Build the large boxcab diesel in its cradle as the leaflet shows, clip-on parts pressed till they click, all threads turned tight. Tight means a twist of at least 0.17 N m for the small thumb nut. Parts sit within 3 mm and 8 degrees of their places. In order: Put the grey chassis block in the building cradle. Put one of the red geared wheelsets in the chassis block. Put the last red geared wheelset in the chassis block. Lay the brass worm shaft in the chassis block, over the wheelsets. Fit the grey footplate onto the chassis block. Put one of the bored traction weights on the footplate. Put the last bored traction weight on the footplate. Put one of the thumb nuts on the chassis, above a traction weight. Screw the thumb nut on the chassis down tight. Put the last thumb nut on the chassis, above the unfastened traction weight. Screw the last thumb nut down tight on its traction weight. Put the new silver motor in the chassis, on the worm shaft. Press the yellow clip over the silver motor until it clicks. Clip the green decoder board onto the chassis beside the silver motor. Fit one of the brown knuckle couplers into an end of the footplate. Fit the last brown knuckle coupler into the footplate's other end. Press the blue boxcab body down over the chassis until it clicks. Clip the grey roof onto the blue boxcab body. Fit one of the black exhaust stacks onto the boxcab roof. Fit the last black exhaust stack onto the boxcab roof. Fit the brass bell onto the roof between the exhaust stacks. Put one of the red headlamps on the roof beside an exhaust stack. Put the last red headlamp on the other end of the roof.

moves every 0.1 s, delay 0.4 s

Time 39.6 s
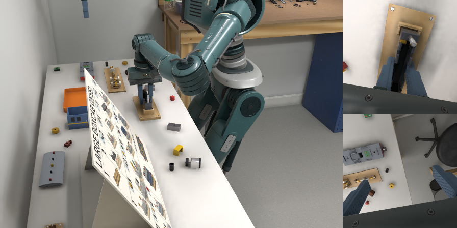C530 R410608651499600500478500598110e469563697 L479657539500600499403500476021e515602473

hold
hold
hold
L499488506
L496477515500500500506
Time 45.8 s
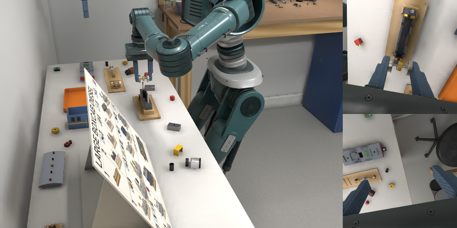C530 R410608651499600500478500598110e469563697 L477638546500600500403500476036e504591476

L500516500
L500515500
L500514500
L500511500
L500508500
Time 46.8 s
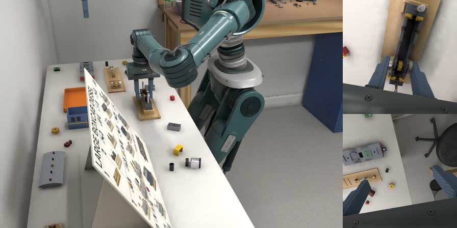C530 R410608651499600500478500598110e469563697 L477656546500600500403500476036e507599477

hold
hold
hold
hold
L500483500
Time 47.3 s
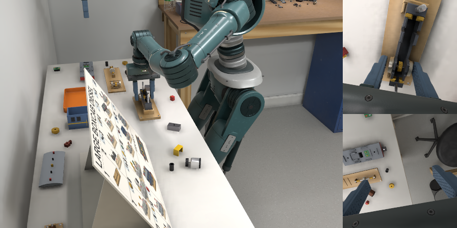C530 R410608651499600500478500598110e469563697 L477656546500600500403500476048e507599477

L499468504
L495472520500500500503
L491483538500500500504
L485494548
L479502551
L469505545
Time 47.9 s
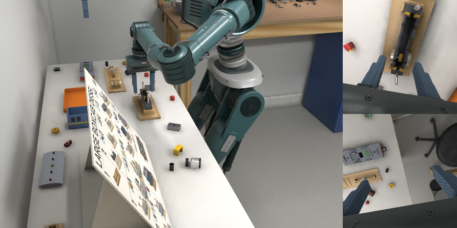C530 R410608651499600500478500598110e469563697 L477648547500600500403500476049e505597477

L458505535
L450504525
L449503517
L468502508
L489501502
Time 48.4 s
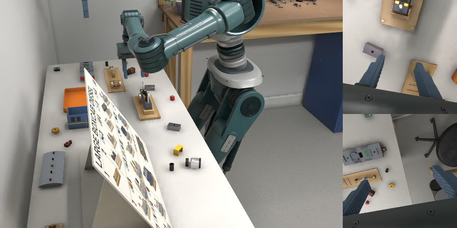C530 R410608651499600500478500598110e469563697 L464646572500600499403500476053e487598499

L498500499
hold
hold
hold
L500514499
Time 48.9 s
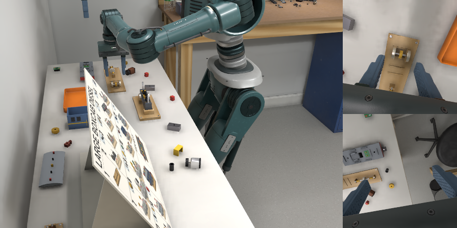C530 R410608651499600500478500597110e469563697 L448647579500600500403500476053e481596512

L500528499
L499528499
L500519500
L500510500
hold
L500500500
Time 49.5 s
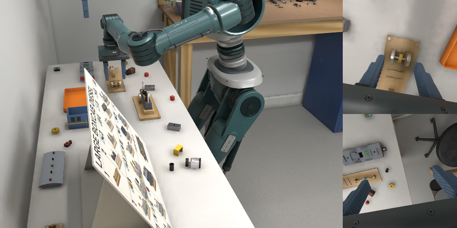C530 R410608651499600500478500598110e469563697 L448653578500600500403500476053e482599512

L500500500500499500460
L500500500500499500460
L500500500500500500460
L500500500500500500460
L500500500500500500490
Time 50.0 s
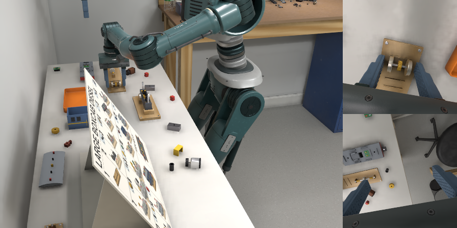C530 R410608651499600500478500598110e469563697 L447659578500600500403500476053e483601513

L500500500500500500490
L500500500500500500490
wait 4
L500486500
L501472498
L505467492
L511468484
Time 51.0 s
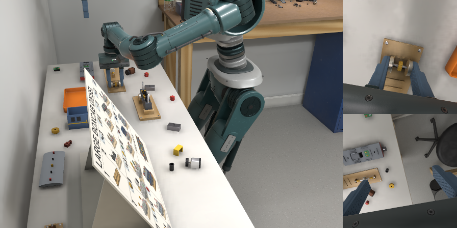C530 R410608651499600500478500598110e469563697 L447659578500600500403500475036e483601513

L520474472
L527482462
L530487457
L531490455
L532491455
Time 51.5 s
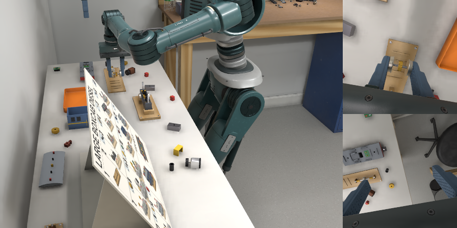C530 R410608651499600500478500598110e469563697 L450646575500600500403500475036e483595507

L532491456
L530491457
L528494459
L523504467
L517513477
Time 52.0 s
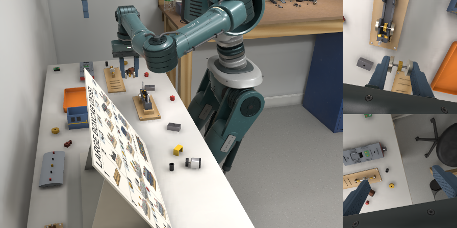C530 R410608651499600500478500598110e469563697 L466638552499600500403499475036e496592483

L509511488
hold
L500500500
hold
L500501500
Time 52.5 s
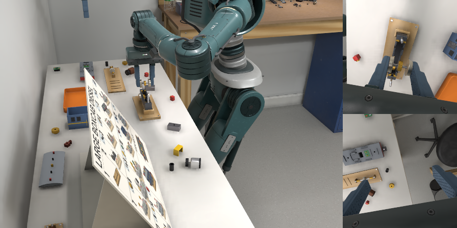C530 R410608651499600500478500598110e469563697 L480638532500600500403500475036e517589467

L500508500
L500517500
L500520499
L500520499
L500518500
L500516501
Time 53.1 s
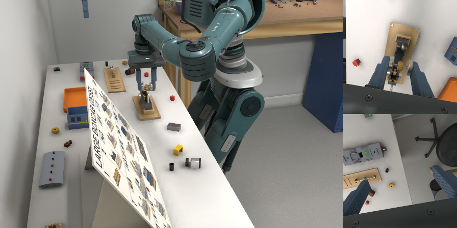C530 R410608651499600500478500598110e469563697 L481640531500600500403500475036e518590467

L500514500
L500514500
L500512500
L500509500
hold
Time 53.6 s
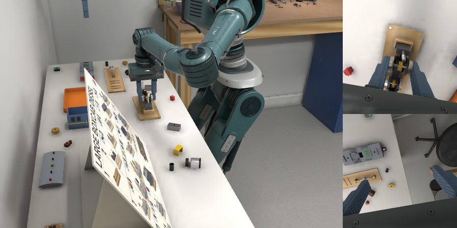C530 R410608651499600500478500598110e469563697 L481651531500600500403500475036e519594467

hold
hold
L500502500500500500513
hold
L500501500
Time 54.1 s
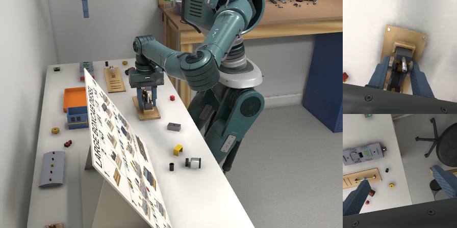C530 R410608651499600500478500598110e469563697 L481656531500600500403500475036e520597468

hold
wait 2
R511515485500517500486 L500486500
R523529469500535500472 L500473498501501500503
R527534464500540500500 L501473486503507501500
R527534464500541499471 L504481473506513501504
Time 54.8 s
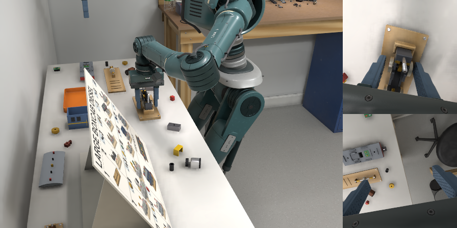C530 R410608651499600500478500598110e469563697 L481657531500600500403500475049e520597468

R527534464499541499500e492506491 L508493463509518501500
R526534465499541500475 L513502458511522500500
R526533465500541500500 L523507460510522499500
R526533465500541500479 L532507466509520499500
R526533465500541501500 L542506475508517499500
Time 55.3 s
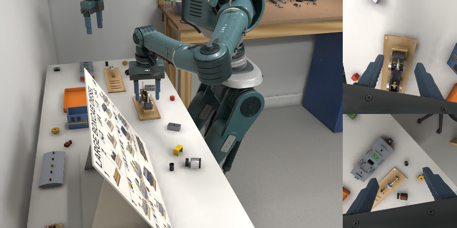C530 R422624635500600500541500591074e467568696 L482646523499600507401500489055e527590463

R524531468500538500500 L545504484506514499503
R515519480499524500500 L529502492503508499500
R505506494
hold
hold
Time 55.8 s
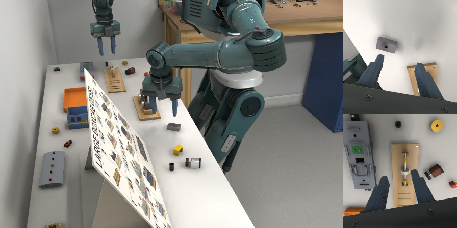C530 R436642615499600500593501537040e460574687 L499649505505597523403499525055e557579457

hold
R499500500500501500500
hold
R500500500
hold
R500502500
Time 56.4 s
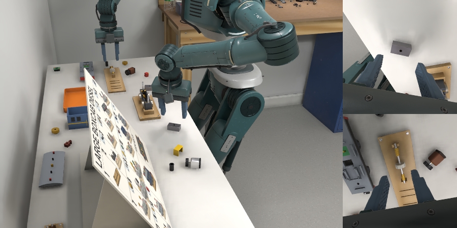C530 R439646612499600499597501524040e458577684 L504649504507597525404499530058e564575458

R501512502
R501523504501500500500e500505500
R501524503
R500519501
R501516500
R500514500
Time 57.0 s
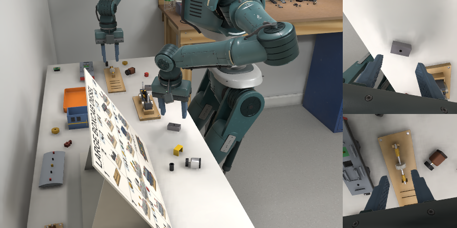C530 R439648612499600499597501523040e458578683 L504649504507597525404500530058e564575458

R500508500
hold
R500500500
R500500500500500500460
hold
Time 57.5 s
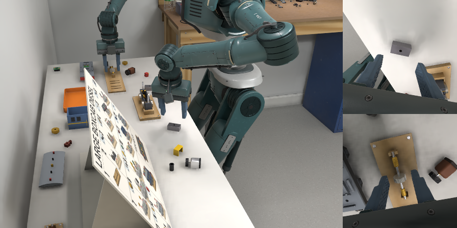C530 R439658613499600500597501523040e458582682 L504649504507597525404500530058e564575458

hold
hold
hold
hold
hold
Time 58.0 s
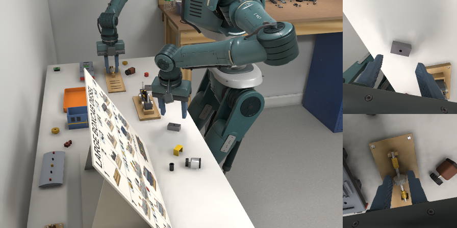C530 R439659613499600500597501523023e458582682 L504649504507597525404500530058e564575458

hold
R502486498500496500500 L500500499
R505474492500489500500
R512476477500472500500 L501501499
R519484464500456499500e486492471
R522488458500449499500e485493465
R523489457499448499500e486493461
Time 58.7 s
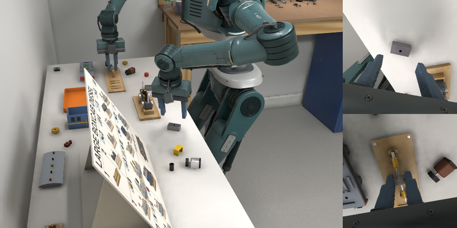C530 R440655612498600500596501528018e458581682 L503649504507597525404500530058e564575458

R523490457499447499500 Le500501500
R522490458500447499500 L500499500
R522489457499448500500
R523491458499448500500
R522490457500447500500
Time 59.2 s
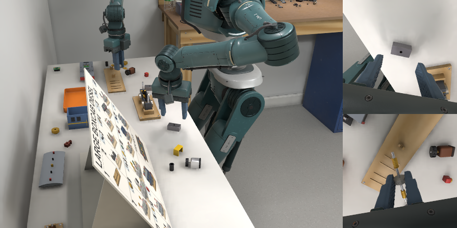C530 R451647592500600500541500591018e452576667 L504650504507597525404500530058e564576458

R522490457500447500500
R522489457500447500500e505495454
R522490458499448500500e508495455
R522491458499448500500e511496457
R521493459500449500500e514498457
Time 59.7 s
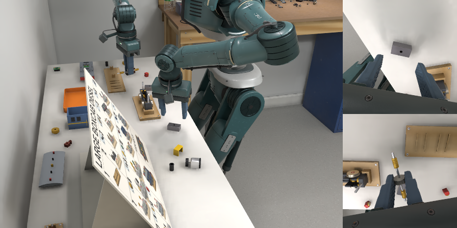C530 R463641568500600501444499583018e449574643 L504649504507597525404500530058e564575458

R518503465500456500500e513502464
R514511473499467500500e512507474
R507509486499482500500
R502504496
R500501500
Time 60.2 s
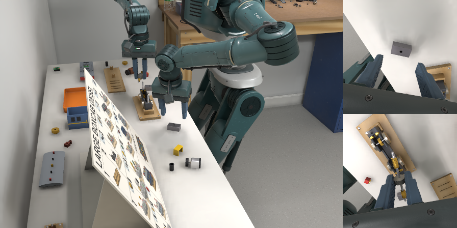C530 R475637544499600501400499500018e454572617 L504649504507597525404500530058e564575458

hold
R500501500
R500506500
R500512500
R501515500
R501516500
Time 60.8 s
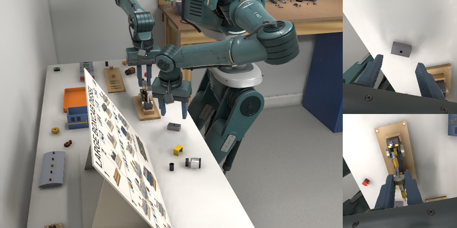C530 R478640539499600500403499477018e457574610 L504649504507597525404500530058e564575458

R501515499
R500515499
R500512500
R500508500
R500506500
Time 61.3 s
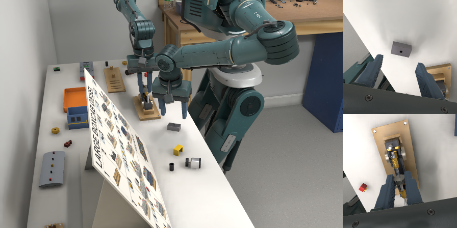C530 R478647539499600501403499477018e458578610 L504649504507597525404500530058e564575458

R500506500
R500504500
hold
hold
R500501500500500500514
